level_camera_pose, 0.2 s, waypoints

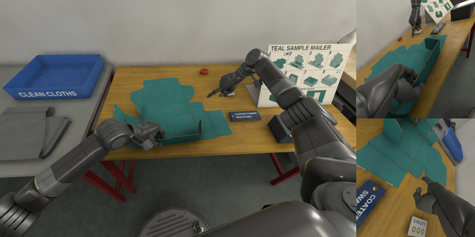R 263 520 580, 19 97 17, -98 19 0, 0, tips 32 81 91, 27 143 96, 5 40 64, -9 37 59, -21 37 55. L -73 534 304, 21 98 -3, -47 8 -88, 0, tips 31 -43 120, 24 -56 121, 3 -38 103, -12 -105 122, -28 -103 103. Base. Head -17 48. Camera 572, 1 78 63, 100 -2 0
R566630395519597517402519500000t500500500i500500500m500500500r500500500l500500500 L482633326521598497453508412000t500500500i500500500m500500500r500500500l500500500 B500500500 E500500

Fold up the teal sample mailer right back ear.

R566637395519597518402519499000t500500499m500500501 L482635326522597489453501411000t493471482i498512494m498505496 E501500
